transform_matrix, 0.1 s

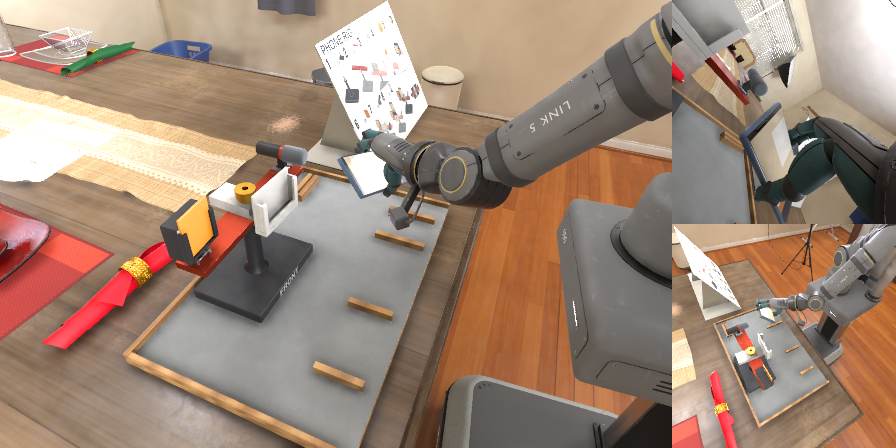R 478 -28 155, 31 -48 -82, 70 -47 54, 64, tips 13 2 104, 18 79 105, 3 80 105. Base. Camera 367 526 515, 23 -73 -64, -95 -31 2
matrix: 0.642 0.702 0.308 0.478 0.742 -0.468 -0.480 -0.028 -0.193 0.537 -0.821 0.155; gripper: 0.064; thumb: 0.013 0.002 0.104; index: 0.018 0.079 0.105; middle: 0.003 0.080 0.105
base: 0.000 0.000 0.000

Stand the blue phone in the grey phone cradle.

matrix: 0.742 0.543 0.394 0.485 0.670 -0.575 -0.469 -0.014 -0.028 0.612 -0.790 0.180; gripper: 0.050; thumb: 0.015 0.039 0.098; index: 0.017 0.055 0.104; middle: 0.003 0.067 0.104
